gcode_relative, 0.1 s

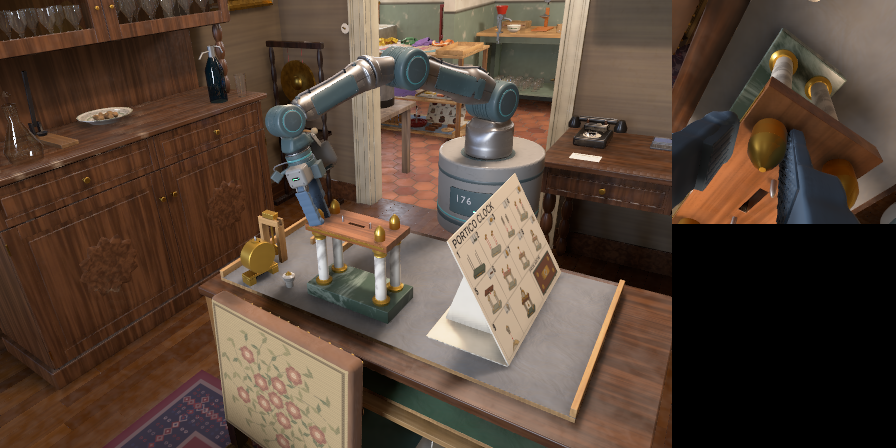R 716 -173 239, -11 26 -96, -95 -32 2, 35. Base. Camera 1615 543 796, -71 -54 -45, -58 82 -6

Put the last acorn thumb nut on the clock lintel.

G91 G1 X-0.2 Y-1.2 Z0.6 A-1.1 B-0.6 C2.7 S34.9
